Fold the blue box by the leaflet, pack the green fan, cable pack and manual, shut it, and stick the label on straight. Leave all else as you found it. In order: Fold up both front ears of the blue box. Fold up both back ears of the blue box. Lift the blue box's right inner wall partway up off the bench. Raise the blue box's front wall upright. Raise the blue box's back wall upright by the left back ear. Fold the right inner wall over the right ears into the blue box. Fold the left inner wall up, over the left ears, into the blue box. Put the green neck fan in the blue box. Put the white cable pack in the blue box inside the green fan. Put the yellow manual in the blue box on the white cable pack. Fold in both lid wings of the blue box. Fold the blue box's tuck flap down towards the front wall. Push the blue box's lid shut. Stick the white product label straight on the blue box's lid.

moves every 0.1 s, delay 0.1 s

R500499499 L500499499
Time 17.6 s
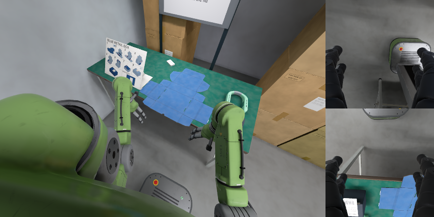C554 R553646303500600500411500545126t518426647i518574647m482574647r482426647e550611231 L454657350500600500589500455126t518574647i518426647m482426647r482574647e460615276

R500497499 L500496499
R500490499e500491500 L500490499e500491500
R500481499e500483500 L500481499e500483500
R500474499e500478499 L500474499e500477500
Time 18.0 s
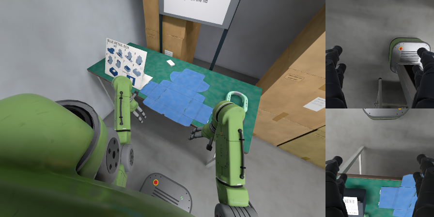C554 R553645303500600500411500545126t518426647i518574647m482574647r482426647e550611231 L454656350500600500589500455126t518574647i518426647m482426647r482574647e460615276

R500474498e500478499 L500473498e500475500
R500476498e500478499 L500476498e500476500
R500479499e500478500 L500480499e500479500
R500486499e500484500 L500486500e500484500
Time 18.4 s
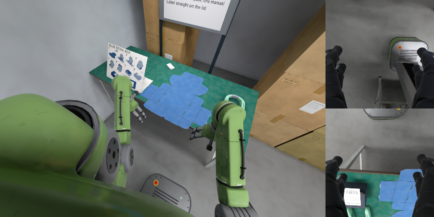C554 R553644303500600501411500545126t518426647i518574647m482574647r482426647e550610231 L454655350500600500589500455126t518574647i518426647m482426647r482574647e460614277

R500494499
hold
hold
hold
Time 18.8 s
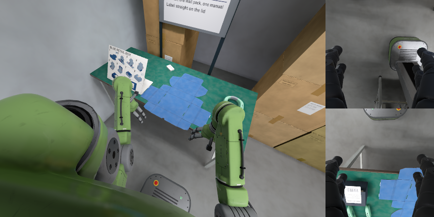C554 R553645303500600500411500545126t518426647i518574647m482574647r482426647e550611231 L454657351500600500589500455126t518574647i518426647m482426647r482574647e460614277

hold
L500499498
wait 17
R527498505502493488500t500504500i500496500m500496500r500504500 L503497503501507500500t500495500i500505500m500505500r500495500
R554496511504486477500t500510500i500490500m500490500r500510500 L506496507502514500500t500490500i500510500m500510500r500490500
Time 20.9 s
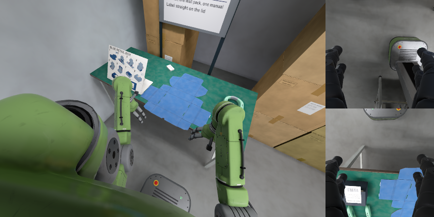C554 R553645303500600500411500545126t518426647i518574647m482574647r482426647e550610231 L454657350500600500589500455126t518574647i518426647m482426647r482574647e460614276

R566492514504482471500t500512500i500488500m500488500r500511500 L509495509503517499500t500488500i500512500m500512500r500488500
R565488515503482470500t500510500i500489500m500489500r500511500 L509495508503517499500t500490500i500511500m500511500r500489500
R563481516501483469500t500507500i500489500m500489500r500511500 L509495507502517500500t500493500i500511500m500511500r500489500
R560475516500483469500t500506500i500489500m500489500r500511500 L508495507502518500500t500495500i500511500m500511500r500489500
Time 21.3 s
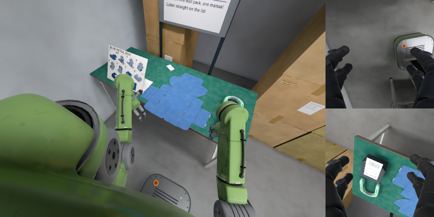C554 R578642309534594508408531525107t518438647i518562647m482562647r482438647e550613233 L457655354501600503578501437107t518562647i518438647m482438647r482562647e460615278

R555469517500483468500t500505500i500489500m500489500r500511500 L509495506502518500500t500495500i500511500m500511500r500489500
R551466518499483468500t500506500i500489500m500489500r500511500 L509495506502517499500t500494500i500511500m500511500r500489500
R545461519497483468500t500507500i500489496m500489496r500511497 L509495506502517500500t500493499i500511495m500511495r500489495
R540459518496483468500t500508499i500489491m500489491r500511492 L509496506502517500500t500492500i500511491m500511491r500489491
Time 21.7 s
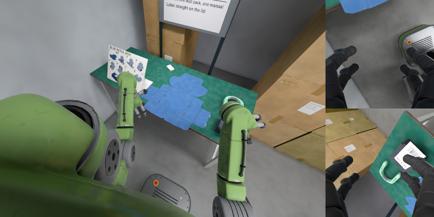C554 R605628318570568521430571501085t518446647i518547647m482547647r482452647e551617235 L461653358503600505557503418085t518554647i518453647m482453647r482547647e460616281

R534456519495484468500t500508499i500488486m500488486r500512486 L509496505502517500500t500491500i500512486m500512486r500488486
R529454520495485468500t500509496i500489487m500489487r500511486 L509496505503517500500t500491497i500512488m500512488r500488488
R522452521494485467500t500509493i500489492m500489492r500510491 L510496505503517500500t500491493i500511492m500511492r500489492
R516452521493485467500t500509490i500490496m500490496r500510496 L510497504502517500500t500491489i500511496m500511496r500489496e502498504
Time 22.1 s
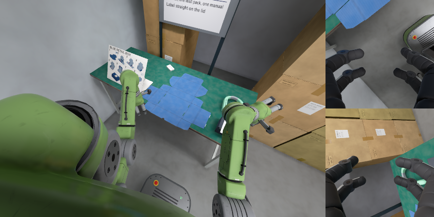C554 R619609327587536534469593483059t518457645i518532633m482532633r482468633e552619236 L465652360504600508535506406058t518543645i518468633m482468633r482532633e461616283

R509452521492486468500t500512487i500491499m500491499r500510499 L510496504502517500500t500489487i500509499m500509499r500491499e502495504
R503454521492486468500t500511490i500488499m500488499r500513499 L510496504502518500500t500489491i500512500m500512500r500488500
R497457521491487467500t500509495i500495500m500495500r500505500 L510497503502518500500t500491494i500505500m500505500r500495500
R492459521491487467500t500506499i500495500m500495500r500505500 L509498503501517501500t500494498i500505500m500505500r500495500
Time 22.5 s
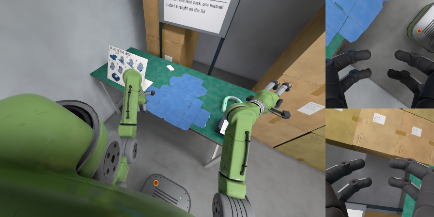C554 R622590336587501549516594469033t518471631i518520631m482520631r482480631e552621237 L469651362506599509510509401033t518529632i518480631m482480631r482520631e462616284

R486462522491487467500t500505500i500497500m500497500r500503500 L510498503501517501500t500495500i500503500m500503500r500497500
R481465522490488467500t500506500 L510498502502517500500t500494500
R476470521490488466500t500507500 L510498501502517500500t500493500
R473474520490488466500t500506500i500499500m500499500 L510499501502517501500t500494500e502499503
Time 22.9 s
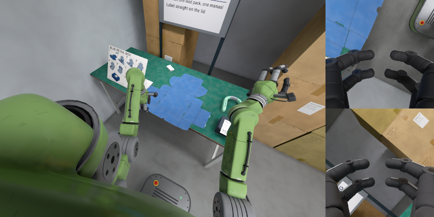C554 R616574346571473565560571463023t518478631i518517631m482517631r482484631e553622237 L473650364507599510485511402023t518522631i518484631m482484631r482516631e462617286

R469481519489488466500t500505500i500499500m500499500e501500499 L510500500501517501500t500495500e502498502
R466486519489489467500t500501499i500496499m500496499r500504499 L510500500501517500500t500499499i500503498m500503498r500497498
R464493517489489467500t500505496i500490495m500490495r500510495 L510500500501518500500t500496497i500509496m500509496r500491496
R462498516489489467500t500501499i500498499m500498499r500502499 L510500500502518501500t500499500i500500499m500500499r500501500
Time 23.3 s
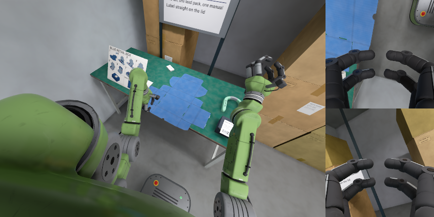C554 R602567355543457579590530467016t518483631i518514630m482514630r482485630e554622237 L478651364509599509461512409016t518517630i518485630m482485630r482515630e463617287

R462505514489489467500t500501501i500503501m500503501r500497501 L510501499501517501500t500499501i500498501m500498501r500502501
R461510513488489467500 L510501498501517500500
R462517510488489467500 L510501498501517500500r500502501
R463523508488488467500 L510502497501517500500
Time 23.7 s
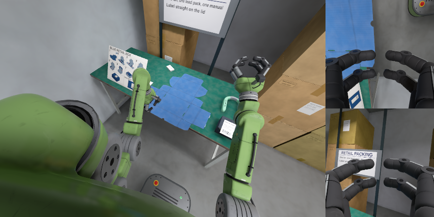C554 R585569362511459590596481480014t518484631i518515630m482515630r482485630e554619236 L482652364510599509439513421015t518516631i518485630m482485630r482515630e464618288

R465529505489488467500 L509503497501517501500
R467533502489488467500 L509503497501517501500
R471539499488488467500 L510503496500518501500
R474543496487487468500 L510503495500517500500
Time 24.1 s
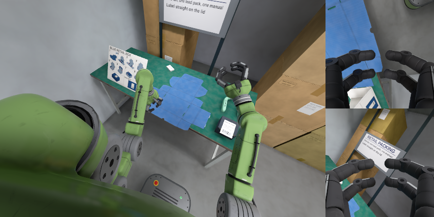C554 R572580364484473595582443497015t518484631i518515630m482515630r482484630e555619236 L485653364510599508424513436015t518516631i518485630m482485630r482515631e465620288

R478547492487487469500 L509504495501517500500
R482549489488486469500 L509505495501517500500
R487551485488486469500 L509505495500517500500
R492552482487485470500 L509505494500517500500
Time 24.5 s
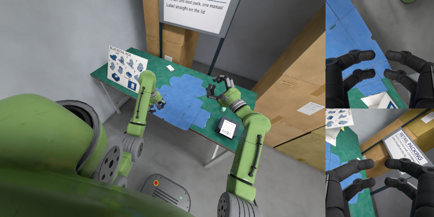C554 R561602361459506591542413524015t518484631i518516630m482516630r482484630e556619236 L490655362512599505409513460015t518516631i518485630m482485630r482515631e466621288

R497553478486485471500 L509505493500518500500
R502554474486484471500 L509505493500518500500
R507553470486484471500 L508506493500517500500
R511551467486483472500 L508506493500517500500
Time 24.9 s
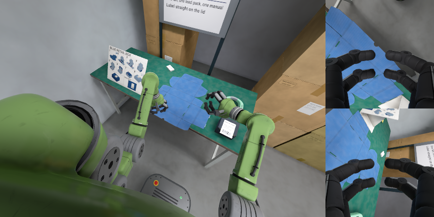C554 R561626351451541577497411546015t518484631i518516630m482516630r482484630e557619236 L494658359512599502402513484015t518516631i518485630m482485630r482515631e467622288

R517549464485483473500 L508506492500517500500
R522547461484483474500 L508507492500517500500
R527543458483482474500 L507507492500517500500
R530539456483482475500 L507506492500517499500
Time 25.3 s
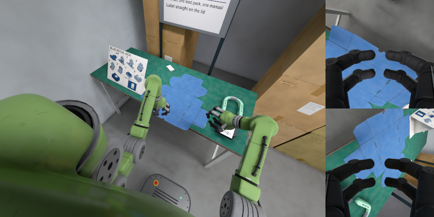C554 R568647336457573554454431556015t518484631i518516630m482516630r482484630e558618236 L497661356512599499401512509015t518516631i518485630m482485630r482515631e468624288

R535533454482481476500 L508507491500517499500
R538529452481481477500 L508507491500517499500
R542523451481481478500 L507507491499518500500
R541518453481482480500 L506506491499517500500
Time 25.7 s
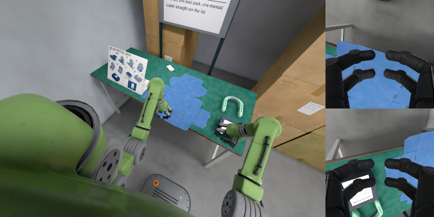C554 R584661316475594523422466552015t518484631i518516630m482516630r482484630e559617237 L500664353513599495407513533015t518516631i518485630m482485630r482515631e468626287

R526509469487489487500 L504504494500510499500
R510503487 L501501497
R501500498499499498500
L499499499500500500500
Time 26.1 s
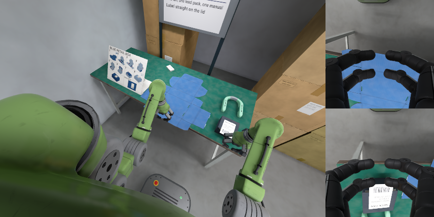C554 R593665305487599507412486545015t518484631i518516630m482516630r482484630e559617237 L502665351513599494411514544015t518516631i518485630m482485630r482515631e468627286

R499499500500500500500
hold
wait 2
R499499499
L499499498
